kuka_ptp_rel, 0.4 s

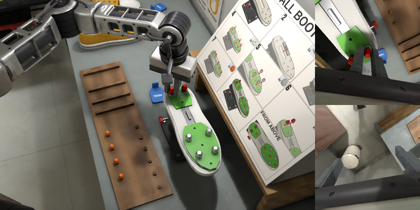R joints 127 34 -89 111 -53 99 -100, 321 -97 355, 0 0 -100, 0 100 0, 110. L joints 86 67 -77 85 -93 98 -92, 464 418 179, 0 0 -100, -94 34 0, 16. Torso joints 358. Base. Camera 474 -176 873, -5 61 -79, 100 9 0

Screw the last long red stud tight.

R: PTP_REL {A1 -0.01, A2 0.01, A3 -0.01, A4 0.06, A5 -0.01, A6 -0.04, A7 0.03}
L: PTP_REL {A1 0.16, A2 0.28, A3 -0.40, A4 0.27, A5 0.15, A6 -0.36, A7 -50.86}
L: GRIP(9.0)
